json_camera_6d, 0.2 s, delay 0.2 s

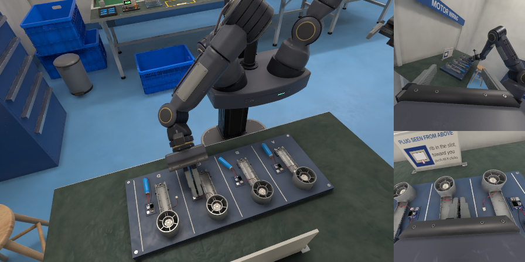R 1 167 605, 30 94 -13, -95 29 -12, 5. L 570 -256 650, -75 55 -37, -66 -64 38, 110. Base. Camera 575, -6 -69 -72
{"right": {"position": [0.001, 0.167, 0.605], "rotation": [0.079, -0.156, -0.985, -0.950, 0.289, -0.122], "gripper": 0.005}, "left": {"position": [0.570, -0.256, 0.650], "rotation": [0.024, -0.528, -0.849, -0.662, -0.645, 0.382], "gripper": 0.110}, "base": [0.000, 0.000, 0.000]}

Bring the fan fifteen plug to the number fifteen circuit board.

{"right": {"position": [0.001, 0.167, 0.605], "rotation": [0.079, -0.156, -0.985, -0.950, 0.289, -0.122], "gripper": 0.010}, "left": {"position": [0.570, -0.256, 0.649], "rotation": [0.024, -0.528, -0.849, -0.662, -0.644, 0.383], "gripper": 0.110}, "base": [0.000, 0.000, 0.000]}
